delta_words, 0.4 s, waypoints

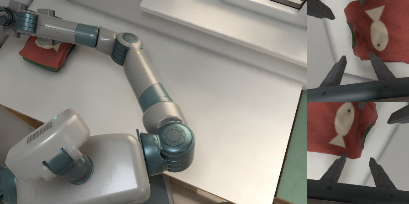R -372 1040 706, 16 88 46, 5 -47 88, 66. L -497 1043 747, 16 87 46, -33 49 -81, 66. Base. Camera 1163, 0 94 35, 100 0 0

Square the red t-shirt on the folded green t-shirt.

R right 2 up 31 near 18 tipnear 12 ccw 4 tipleft 3 open 14 L left 8 up 31 near 14 tipnear 12 ccw 2 tipleft 4 open 15 B500500500
